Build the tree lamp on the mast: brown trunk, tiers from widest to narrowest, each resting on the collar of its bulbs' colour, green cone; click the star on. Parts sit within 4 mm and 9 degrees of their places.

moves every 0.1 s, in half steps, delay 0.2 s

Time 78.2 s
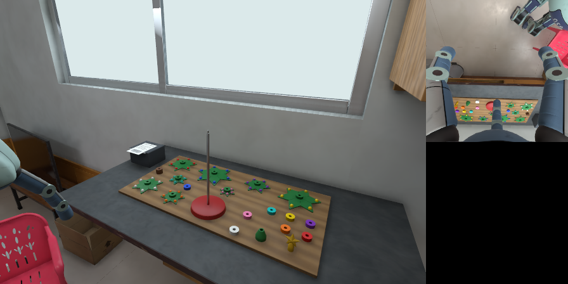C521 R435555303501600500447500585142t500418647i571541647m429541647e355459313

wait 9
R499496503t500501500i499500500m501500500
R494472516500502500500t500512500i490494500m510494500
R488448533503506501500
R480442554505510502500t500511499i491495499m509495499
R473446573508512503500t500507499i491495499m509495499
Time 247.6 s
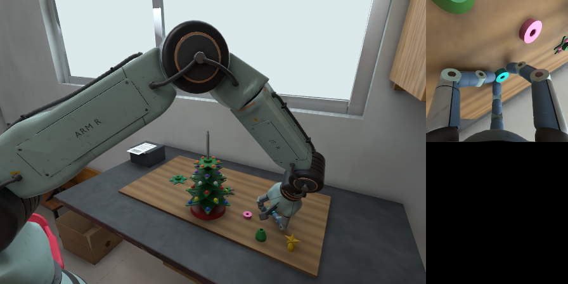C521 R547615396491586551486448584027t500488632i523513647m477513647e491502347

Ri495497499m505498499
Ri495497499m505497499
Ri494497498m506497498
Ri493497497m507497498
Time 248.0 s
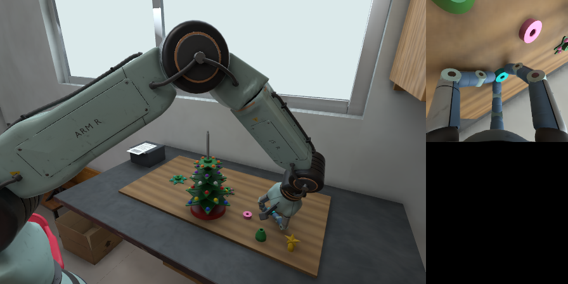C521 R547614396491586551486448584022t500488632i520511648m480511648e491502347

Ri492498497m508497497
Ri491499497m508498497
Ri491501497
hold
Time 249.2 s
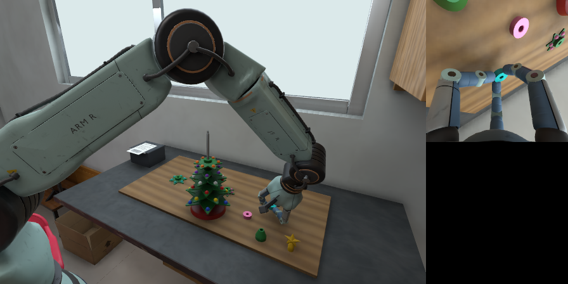C521 R546605396492586551486448584020t500488632i518510647m480510647e486495346

R459410505500492500500
R454412505500492500500
R450416504501492502500
R446416506501490502500
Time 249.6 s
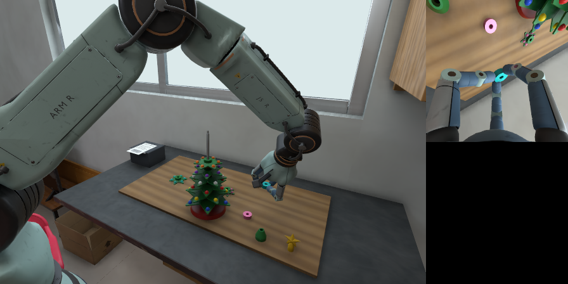C521 R538586397490586551482448584020t500488632i518510647m480510647e474482344

R442416508501488502500
R440418508501488502500
R440422507500486500500
R440424507501486502500
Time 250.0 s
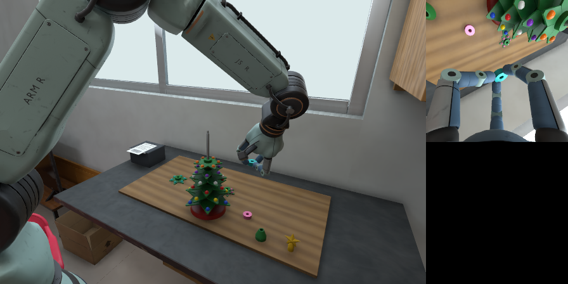C521 R527570398487585550477448582020t500488632i518510647m480510647e464474343

R438426507501484502500
R433426507501484502500
R433436507501484502500
R437450506501482502500
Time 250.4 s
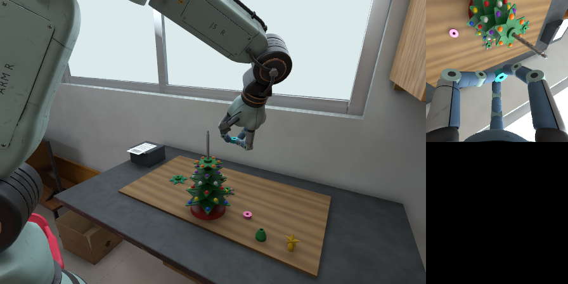C521 R512551400481585549467448579020t500488632i518510647m480510647e448465339

R452474505501486502500
R468492503498492501500
R483504501498494501500
R489506500501496502500
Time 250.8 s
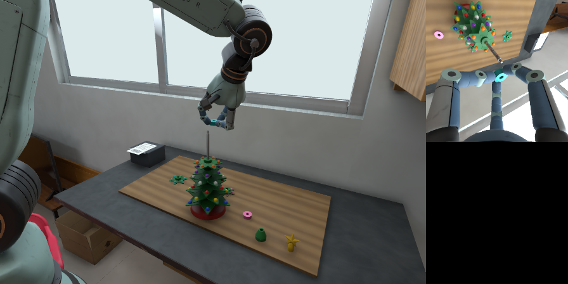C521 R500543401475585547460447575020t500488632i518510647m480510647e440463337

hold
hold
hold
R498502501
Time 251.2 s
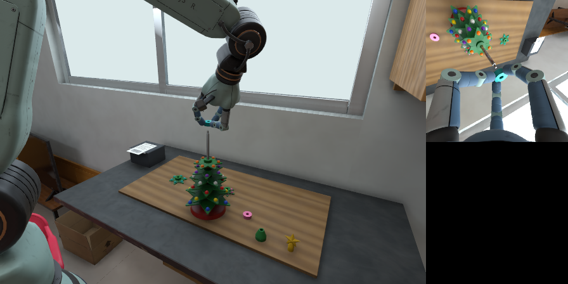C521 R498543401474585546458447574020t500488632i518510647m480510647e440463337

R497506499501500497500
R497510499
R497510499
R500510500
R500512500
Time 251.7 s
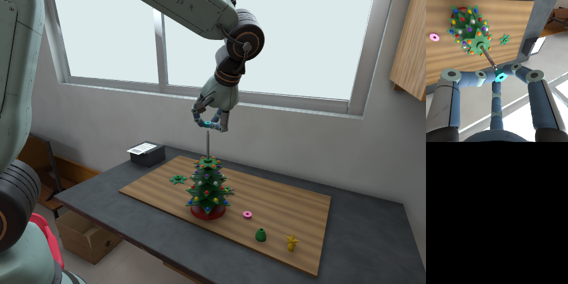C521 R497545401475585546458447574020t500488632i518510647m480510647e439462336

R500512500
R500510500
R500510500
R500510500
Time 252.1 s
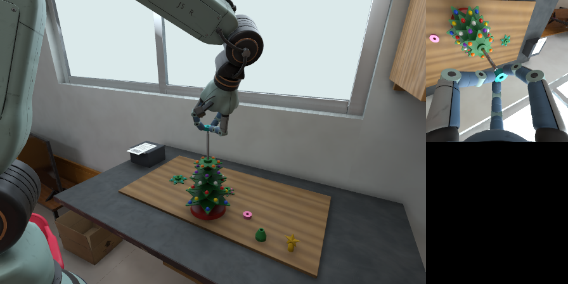C521 R497547401475585546458447574020t500488632i518510647m480510647e440463337

R500510500
R500512500
R500510500
hold
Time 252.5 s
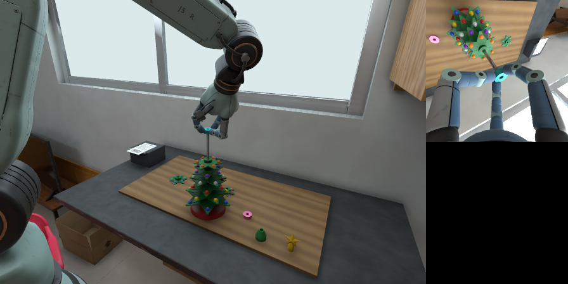C521 R497550401475585546458447574020t500488632i518510647m480510647e441463337

hold
hold
R500516500
R500532500
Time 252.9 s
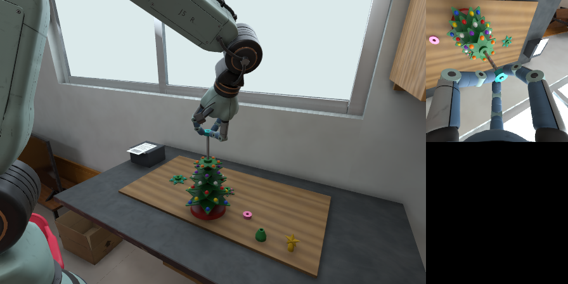C521 R497550401475585546458447574020t500488632i518510647m480510648e441463337

R500550500
R500560500
R499562498
R499550498
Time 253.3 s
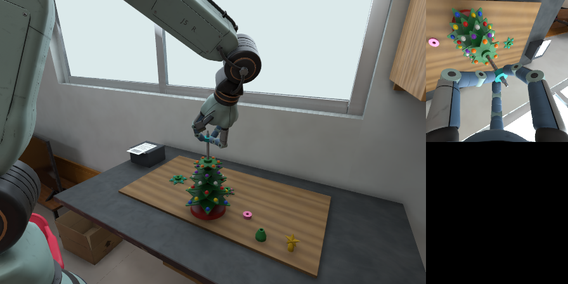C521 R497559401475585546458447574020t500488632i517510647m480510648e445465339

R500536500
R500522500
R499510498
hold
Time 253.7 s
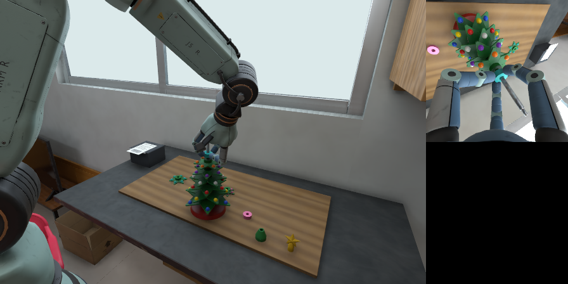C521 R497568401475585546458447574020t500488632i517510647m480511648e449466341

R500500500
hold
Ri503502499m496502500
hold
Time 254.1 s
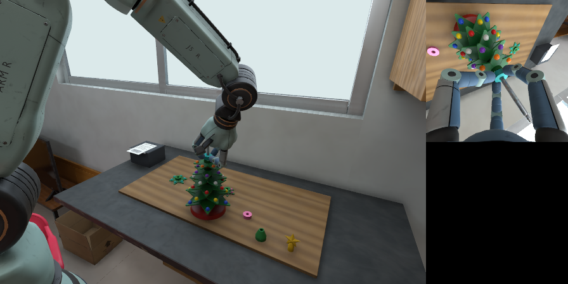C521 R497569401475585546458447574020t500488632i517510646m480511648e449466341

Rm497502499
Ri504502500m497502500
Ri505503501m499501500
Ri504502501m499501500
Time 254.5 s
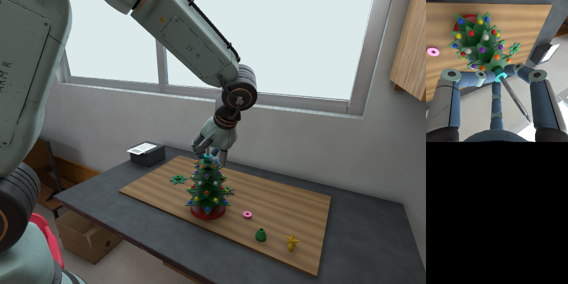C521 R497569401475585546458447574025t500488632i520512646m476512647e449466341

hold
hold
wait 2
R501496487t500487503i504502486m497503485
R500492474t500484500
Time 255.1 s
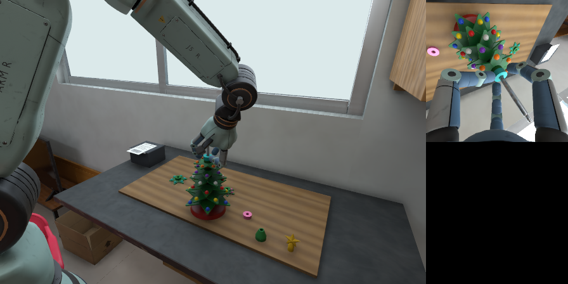C521 R497569401475585546458447574029t500488632i524514646m475513647e449466341

R493488459499500498500i503502489m497502488
R486484452497500497500i501500496m499501496
R476486456495502498500i497498499m503498499
R469492468493504499500t500500499
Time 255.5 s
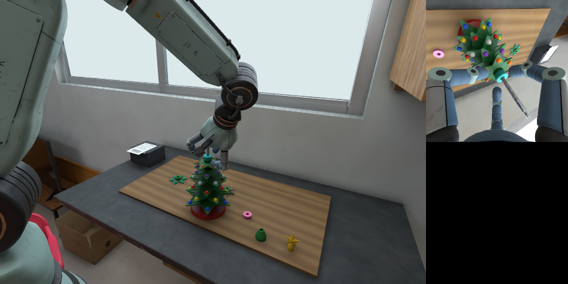C521 R496567394476585546457448574042t500473633i526515633m473515633e444464338

R459500481489504496500t500497503i492495497m508495497
R447506494489504494500t500496502i499499500m501499500
R430516515483506492500t500501500
R417526536481508491500t500503498
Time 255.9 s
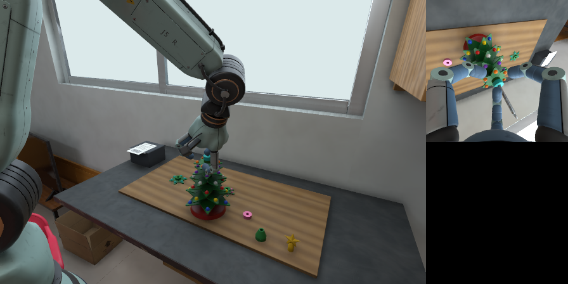C521 R489566388479589542458454578036t500471634i521512632m479512631e435461334

R422534556481508491500m499501501
R433540566482508493500
R446544576482508493500
R453546583483510492500
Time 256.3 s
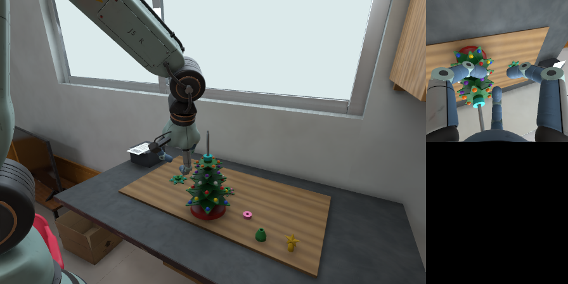C521 R473573397487595530461468586037t500473633i523513633m477513633e429460334

R461550587484510494500
R472552586485510496500
R482554589485510496500
R489556590487512495500
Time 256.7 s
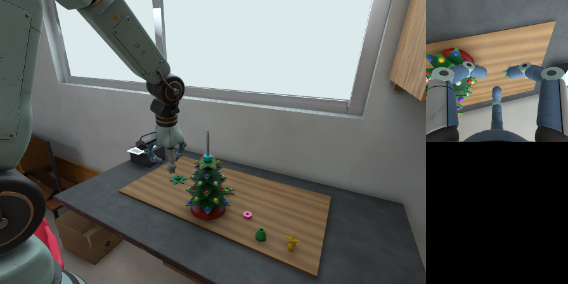C521 R463583415494598518465481592037t500473633i523513633m477513633e436465350

R498558590488512497500
R506558585488512497500
R511554576489512496500
R513546566492510497500
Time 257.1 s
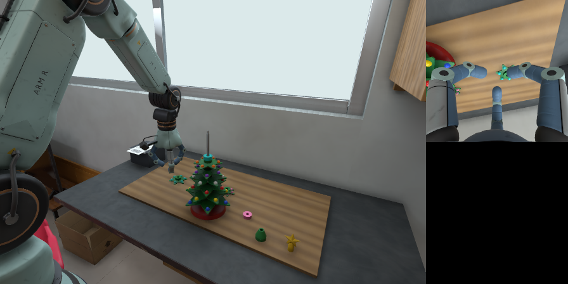C521 R461596434498600507473493596037t500473633i523513633m477513633e441477371

R514534548495508498500
R512526532496506500500
R507512517
R502504506
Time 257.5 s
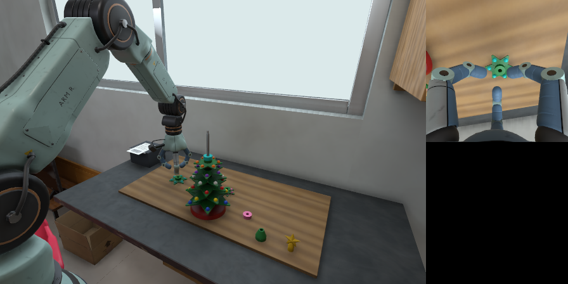C521 R464605447500600500479500598037t500473633i523513633m477513633e443488383

hold
R499500498
R500502500
R498512501
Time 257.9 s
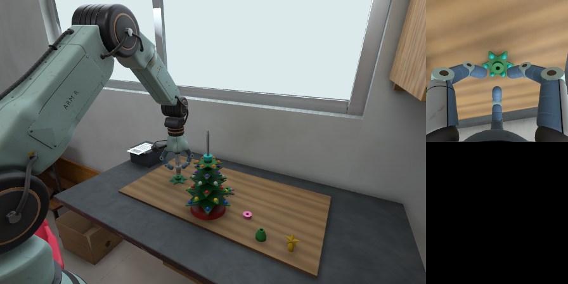C521 R465606448499600500480500598037t500473633i523513633m477513633e444489384

R497526503501502497500
R497534503
R498536501500500500500
R500530500
